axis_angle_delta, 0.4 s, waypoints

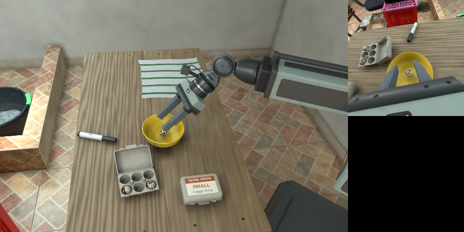R 660 310 844, 41 57 -71, 81 -59 0, 45. Camera 258 851 1519, 40 -60 -70, -81 -59 4

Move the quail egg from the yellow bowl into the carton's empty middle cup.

position: 0.2 -0.2 -4.8; rotation: -0.81 0.58 -0.04 11.9
